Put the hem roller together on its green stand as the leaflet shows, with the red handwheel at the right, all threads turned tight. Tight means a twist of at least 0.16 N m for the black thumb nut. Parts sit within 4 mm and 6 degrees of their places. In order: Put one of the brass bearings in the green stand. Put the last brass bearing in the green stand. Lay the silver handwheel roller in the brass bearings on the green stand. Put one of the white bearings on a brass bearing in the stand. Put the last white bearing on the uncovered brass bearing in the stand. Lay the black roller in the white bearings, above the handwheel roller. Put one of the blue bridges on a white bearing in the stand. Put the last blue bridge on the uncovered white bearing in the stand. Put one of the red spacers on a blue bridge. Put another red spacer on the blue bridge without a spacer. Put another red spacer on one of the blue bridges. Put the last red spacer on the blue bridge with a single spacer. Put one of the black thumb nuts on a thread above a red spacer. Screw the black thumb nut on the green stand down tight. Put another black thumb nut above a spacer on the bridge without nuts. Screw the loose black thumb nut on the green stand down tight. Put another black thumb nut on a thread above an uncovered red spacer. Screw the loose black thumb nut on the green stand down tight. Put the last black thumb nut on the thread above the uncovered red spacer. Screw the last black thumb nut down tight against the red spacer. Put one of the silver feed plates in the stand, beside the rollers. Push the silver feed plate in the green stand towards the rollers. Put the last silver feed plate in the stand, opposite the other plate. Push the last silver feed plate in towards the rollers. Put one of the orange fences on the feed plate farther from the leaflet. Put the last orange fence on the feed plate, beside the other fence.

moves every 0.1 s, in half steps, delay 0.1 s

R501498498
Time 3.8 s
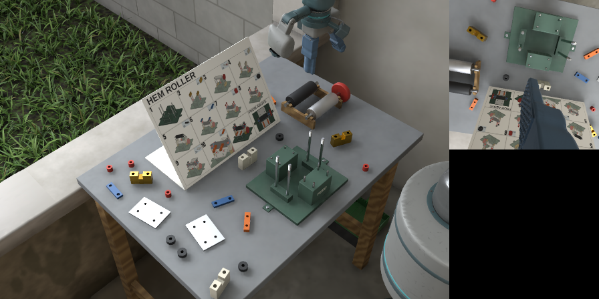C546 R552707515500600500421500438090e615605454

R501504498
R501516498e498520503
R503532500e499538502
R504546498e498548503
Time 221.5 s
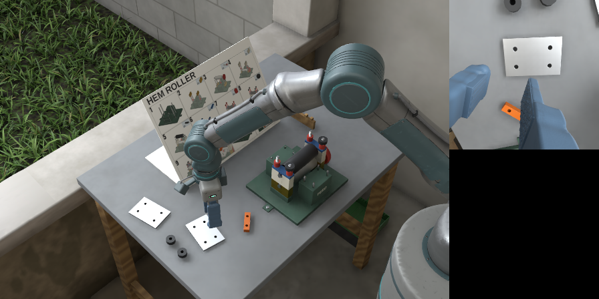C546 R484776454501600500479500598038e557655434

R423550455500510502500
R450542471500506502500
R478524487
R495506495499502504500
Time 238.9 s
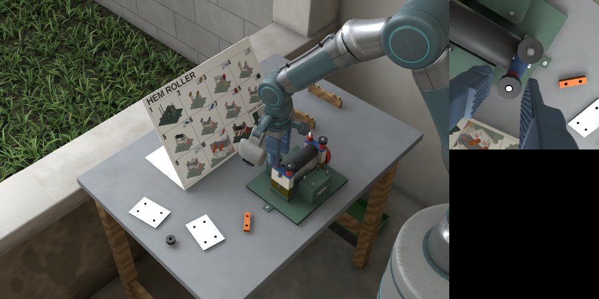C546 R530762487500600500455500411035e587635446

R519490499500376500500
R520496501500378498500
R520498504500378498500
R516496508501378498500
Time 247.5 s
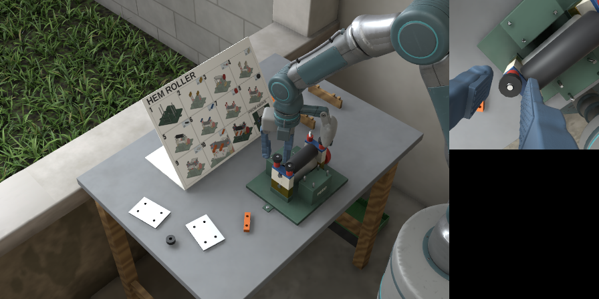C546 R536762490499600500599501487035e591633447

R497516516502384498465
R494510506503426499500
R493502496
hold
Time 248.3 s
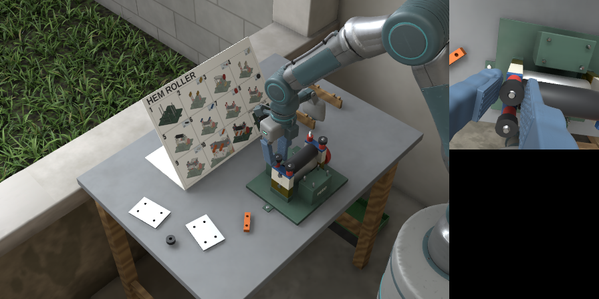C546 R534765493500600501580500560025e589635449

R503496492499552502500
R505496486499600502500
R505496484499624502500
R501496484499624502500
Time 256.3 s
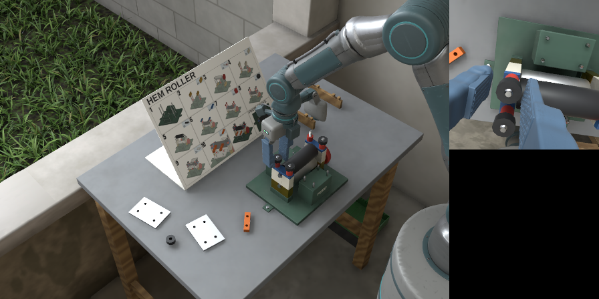C546 R535765494500600500580500560033e589635450

R505496489500592500500
R504496489502606501500
R502496488499598502500
R499496490500590502500
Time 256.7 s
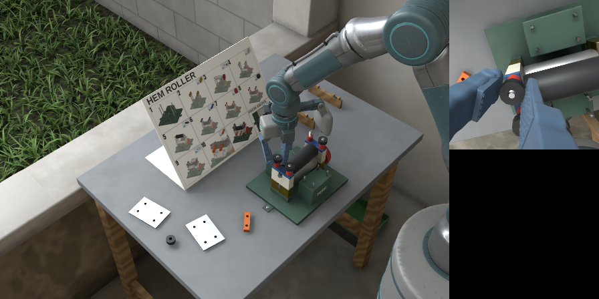C546 R535765492500600501599500512025e589635449

R497496490498588502500
R496496491498588502500
R494496491501590502500
R493496492501590502500
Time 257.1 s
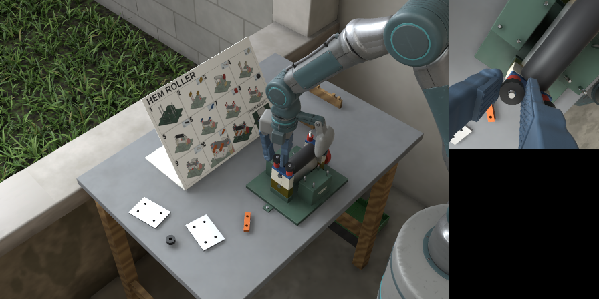C546 R535765490500600500586500449025e589635448

R492496494500586503500
R495496496500566503500
R497496498501544503500
R498496499499532502500
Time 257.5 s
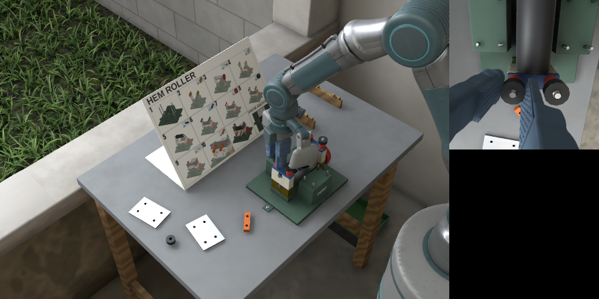C546 R533765488500600500544500410023e588635447

R503498499500490500500
hold
hold
hold
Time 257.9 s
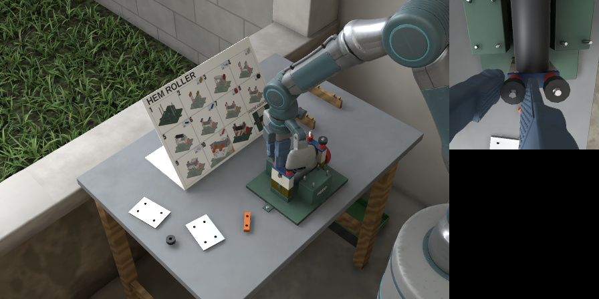C546 R533765488500600500542500409023e588635447

hold
R503498499500504500500
R503498499500510500500
R501498498502510501500
hold
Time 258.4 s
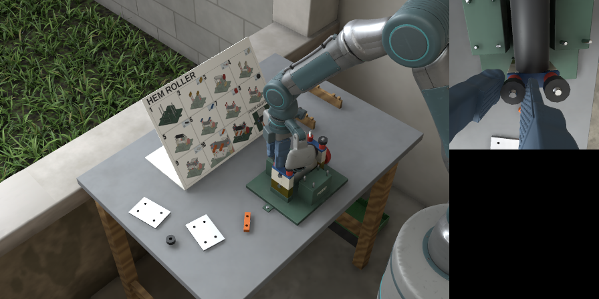C546 R533765488500600500540500408023e588635447

hold
R503496497500502500510
R504496495502502501509
hold
hold
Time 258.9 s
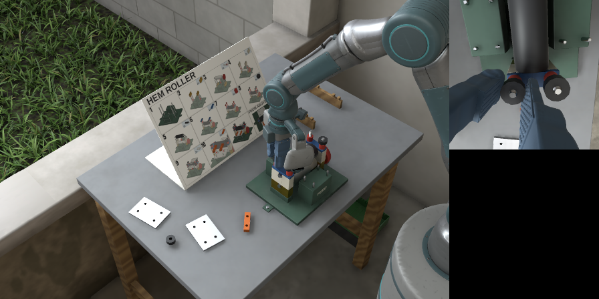C546 R533765488500600501538501407023e588635447

hold
hold
hold
hold
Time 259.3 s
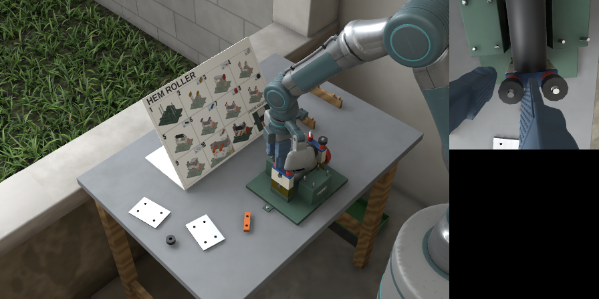C546 R533765488500600501537501407032e588634447

hold
hold
R501472498
R495450496500500500506
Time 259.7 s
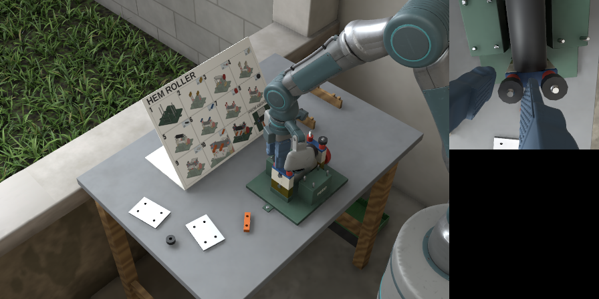C546 R533765488500600501537501407032e588634447

R471458482499496502500
R441488464500492500500
R407516447500490500500
R388530437500488500500
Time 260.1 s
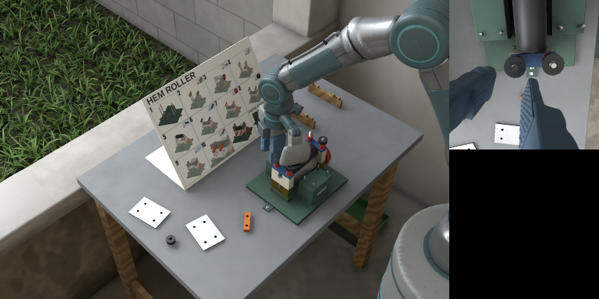C546 R527758484499600501540501408032e588633443

R384538432498488499500
R384540431499488502500
R384544433499486502500
R384544432499486502500
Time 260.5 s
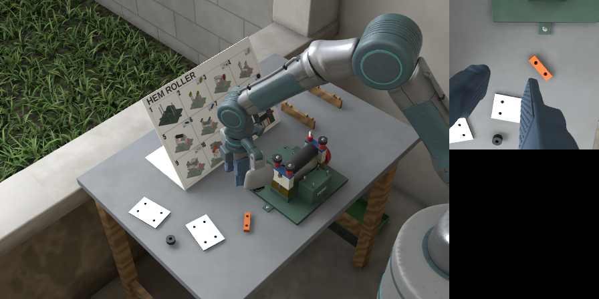C546 R503766471501600501547500412038e572643441

R384548432498486503500
R387550435498488503500
R392552439499488502500
R400552441501488503500
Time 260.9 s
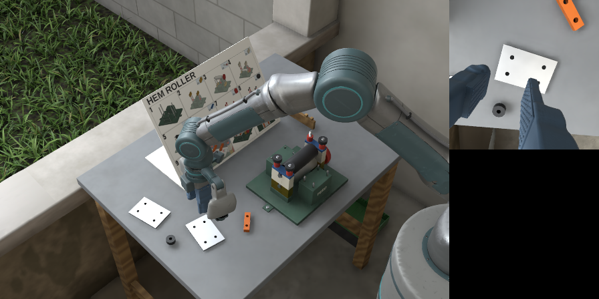C546 R479776457501600500555500417038e554659436

R424550455499490504500
R451542472499492504500
R477524488
hold
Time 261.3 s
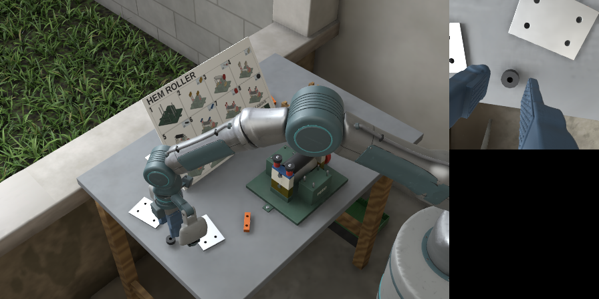C546 R462787447501600500561500421038e543675432

hold
hold
R504518501
R504538501
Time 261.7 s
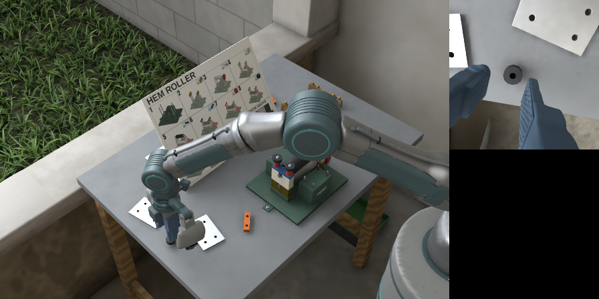C546 R461788447499600500562500421038e542676431

R504546501
R500534503500500500500
R500524503
R500516503
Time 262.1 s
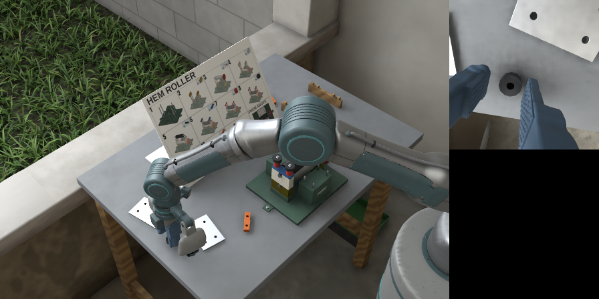C546 R461796447500600500562500421038e540681432

R502508501
R502502501
hold
R503498500500500500462
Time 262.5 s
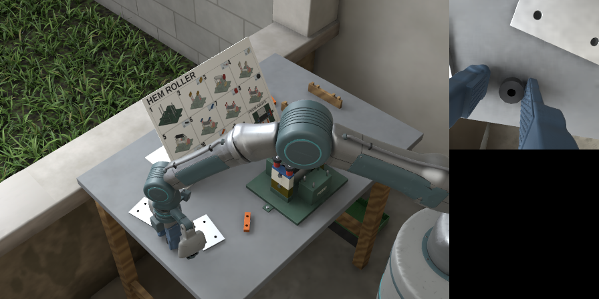C546 R460799448500600500562500421038e539683432

hold
hold
R503496500
hold
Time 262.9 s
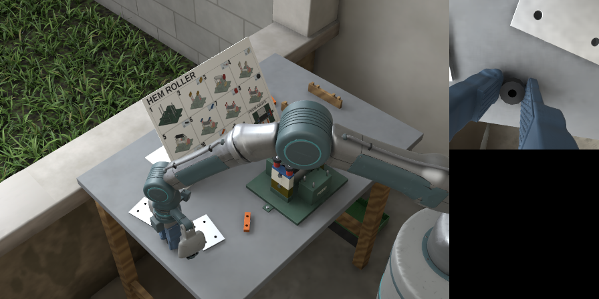C546 R460799448500600500562500421024e539683432

hold
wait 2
R508470509500496500500
R519444525500490500500
R537428553500482500500
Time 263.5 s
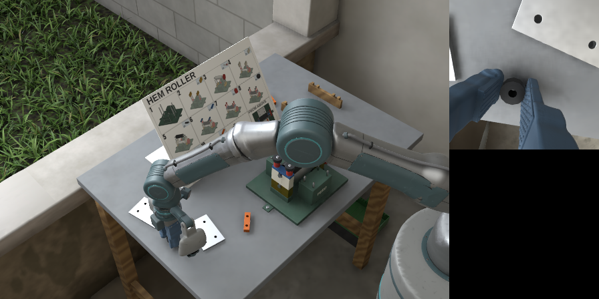C546 R461796449500600500563500423024e540682433

R559432576498476499500
R573438590499474499500
R581442592500472500500
R585448587501472499500
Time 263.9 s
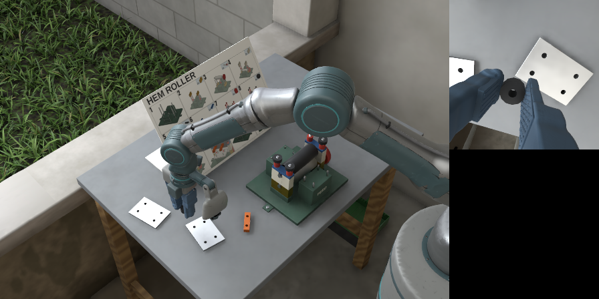C546 R473783465500600499576500435024e548669440

R590450584500472497500
R593452583500472497500
R597452582501472497500
R603454576502472499500
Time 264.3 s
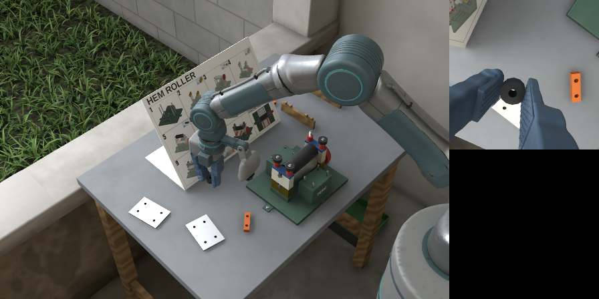C546 R491773483500600499587500452024e561656448

R605456571501472497500
R609458569501472497500
R610460566501472497500
R614462560501472497500
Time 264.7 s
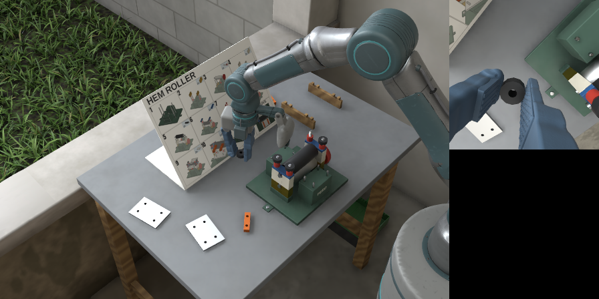C546 R513765498500600500596500470024e575646453

R616462556501472498500
R618464551500472498500
R622466545500472498500
R620470540502472498500
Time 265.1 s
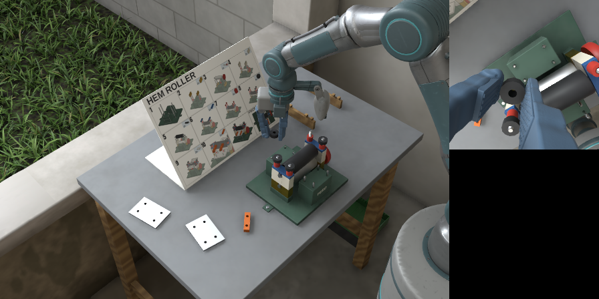C546 R537757509500600500600500491024e589638455

R613478532502474498500
R590490522500480498500
R564500514500486498500
R534504506
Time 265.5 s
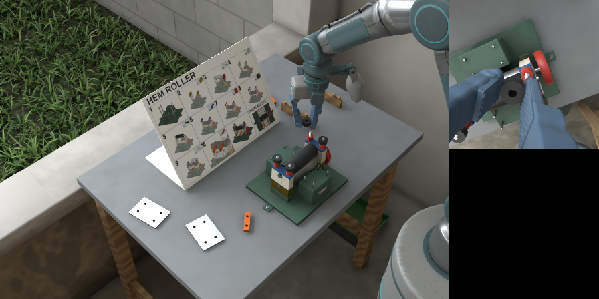C546 R558754515500600500600500507024e602632455

hold
hold
hold
R502498498500498500500
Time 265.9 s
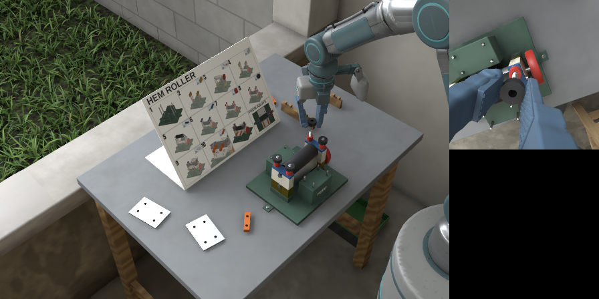C546 R560755516501600500600499509024e603632455

hold
R502504498
R500516498
R500522498
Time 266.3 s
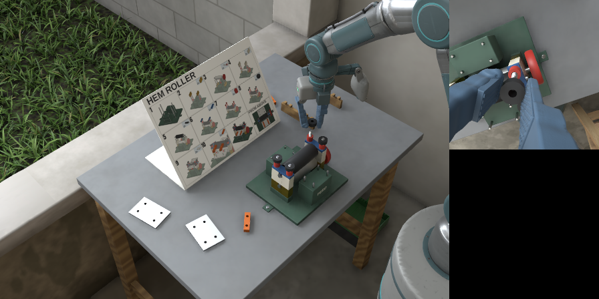C546 R560756516501600500600499510024e603632455

R500518498502500500500
R502510498
R500508498
R500510498
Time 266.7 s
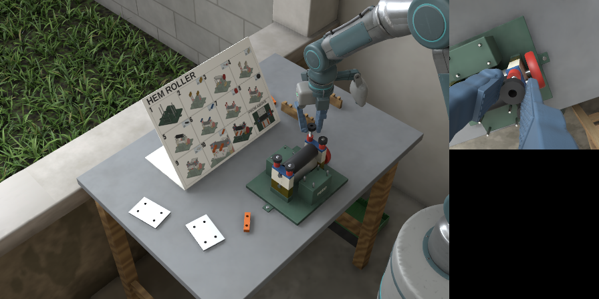C546 R560760516501600501600499510024e602633457

R500512498
R502508498
hold
hold
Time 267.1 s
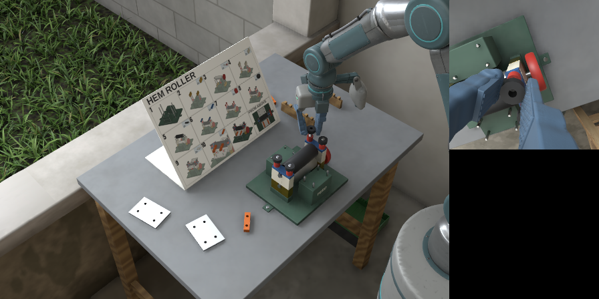C546 R560762516501600501600499510024e601634458

hold
R500502500
R500508500
R500508498
R502506496500508500500
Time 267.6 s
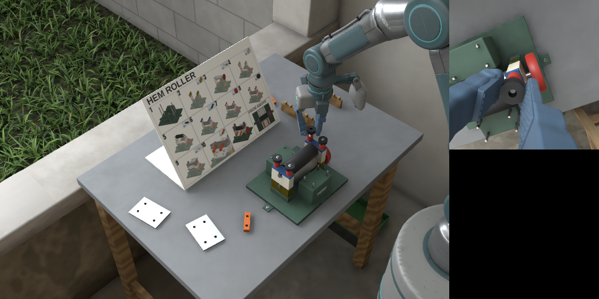C546 R560763516501600501600499510024e601634458

R501500492500550502500
R501498488500596502500
R499498486500618500500
R496496486498622501500
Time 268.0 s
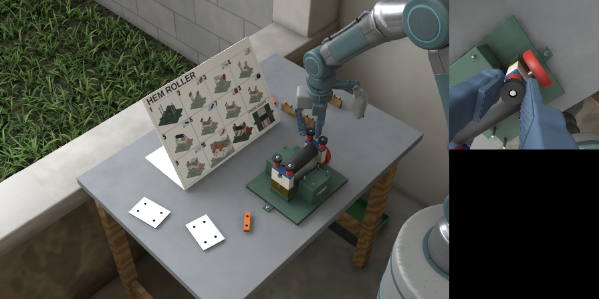C546 R560764515501600501597499475023e600634458

R494496488499624503500
R492496491500624503500
R490496493499624502500
R489496495499624502500
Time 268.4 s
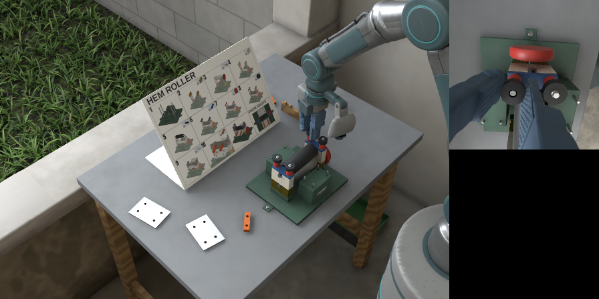C546 R558764513501600500542500409023e600634458

R490496498499622504500
R490496500500622504500
R491496504500624502500
R492496506501624502500
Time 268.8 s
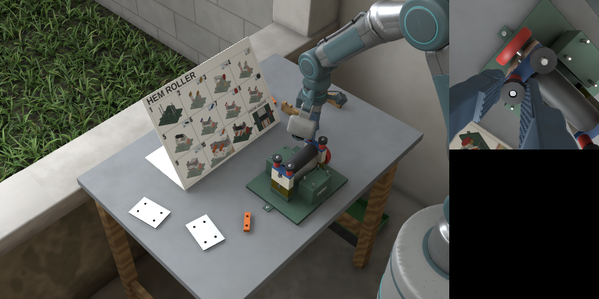C546 R556764513499600499456499410023e599635458

R494496508501624502500
R495496509502616501512
R497496505502574501500
R496496499502520499500
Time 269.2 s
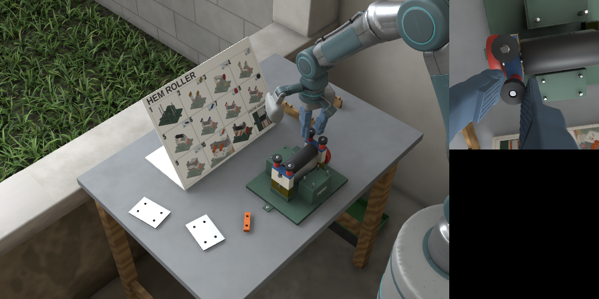C546 R554764515499600500403499477023e598635459

R499498494500456498500
R499498488500410500500
R506494485500386500500
R509486484500382500500
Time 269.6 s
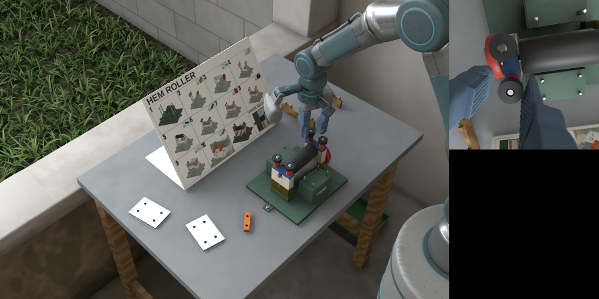C546 R554764514500600500409500459035e598635458

R514482488500382500500
R516484491500384500500
R518490495502384499500
R516494497501384498500
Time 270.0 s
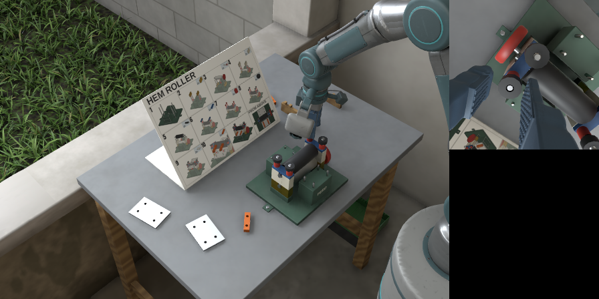C546 R556761512499600501471500404035e600633456

R516496501500384498500
R518496504500382498500
R516498508500382500500
R513498510500384500500
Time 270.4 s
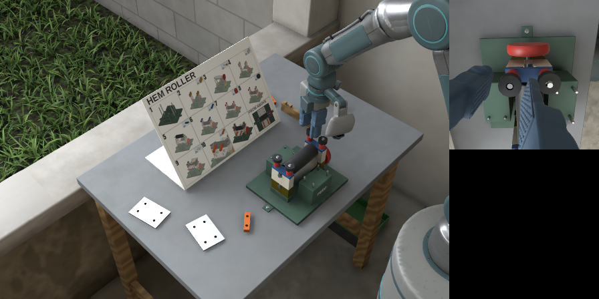C546 R559761512499600501553501415035e602632455

R507502513501384499500
R503506515502384499500
R501512514502384499500
R502514514502392500500
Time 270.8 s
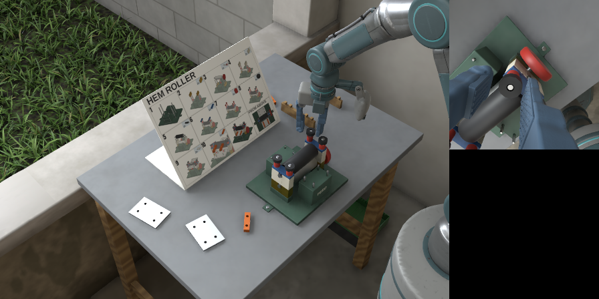C546 R561762515499600500599501483035e602633457

R504510508500430498500
R501502502500472500500
R501498498
hold
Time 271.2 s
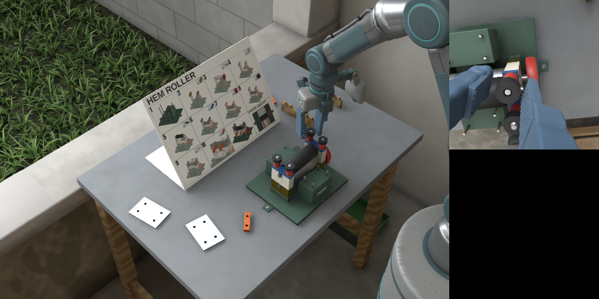C546 R561764517500600500594500535035e601635460

R501498498500502500465
R497498497
R494498493500508500500
R495498490502550501500
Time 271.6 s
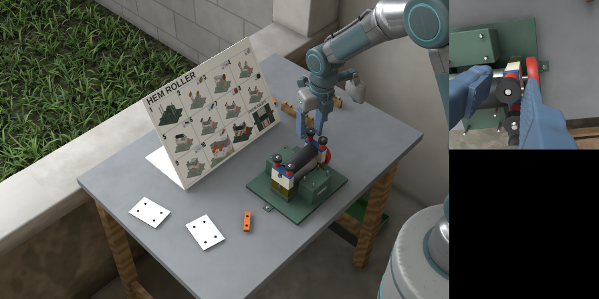C546 R561764517499600500594501535032e601635460

R502496488500596500500
R501496486500620500500
R498496486500622500500
R495496487498622502500
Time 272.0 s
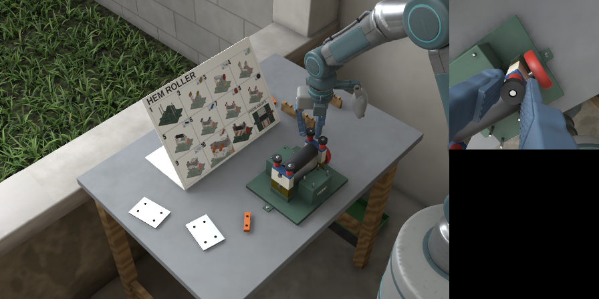C546 R560764515500600501598500479023e601634458

R494496487499624503500
R493496490500624503500
R491496492500624503500
R489496495499624502500
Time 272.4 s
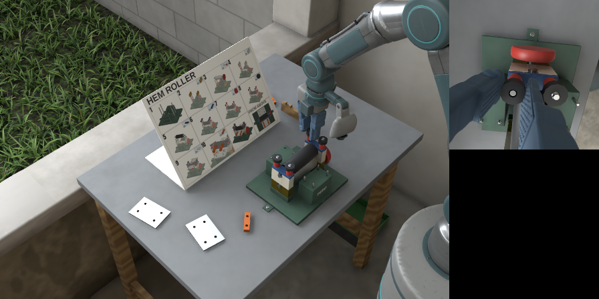C546 R558764513500600501545501411023e600634457

R490496498499622504500
R490496500500622504500
R490496502500624502500
R492496506501624502500
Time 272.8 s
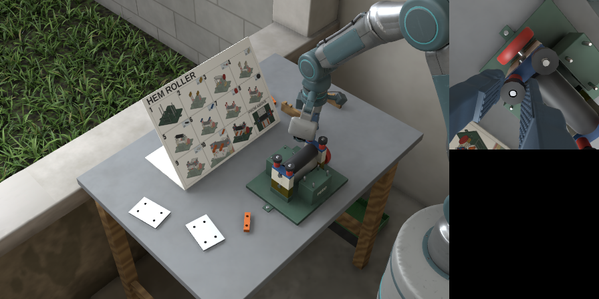C546 R556764513500600500459500409023e599635458

R494496505501616502512
R496496502502574501500
R497496496502520501500
R498492488500454500500
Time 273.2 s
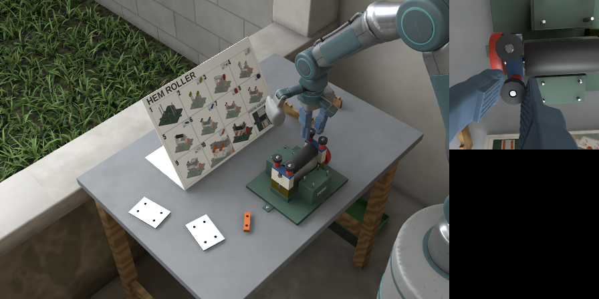C546 R554764514500600500407500462023e598635459

R503490486500404500500
R509486487500380500500
R515484489500376500500
R517486492500378500500
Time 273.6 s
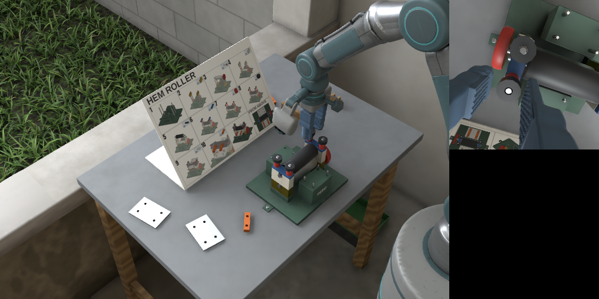C546 R555763512500600501441500420035e599634457

R518492496500378500500
R518494500500376500500
R518496502500376498500
R517498506501376498500
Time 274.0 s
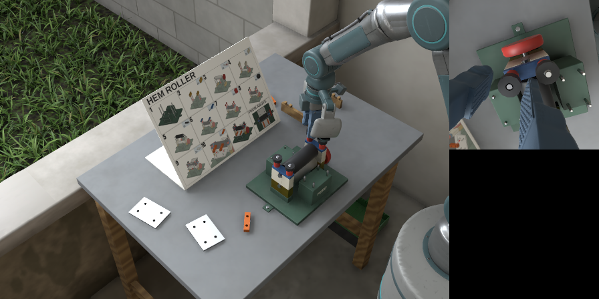C546 R558761511499600501525501403035e601632455

R513500509501378498500
R508502512501378498500
R504506515502376499500
R503512516502376499500
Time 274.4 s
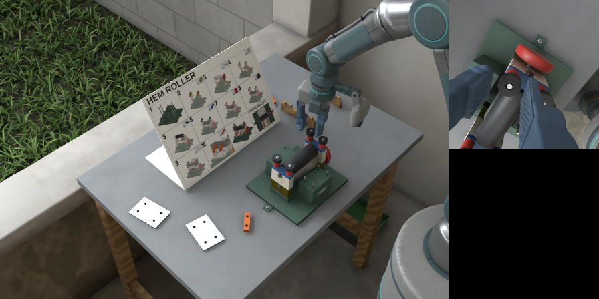C546 R561761513499600500591501459035e602633456

R503514516500386500465
R500510508500428500500
R494502499502480500500
R495498490502544501500
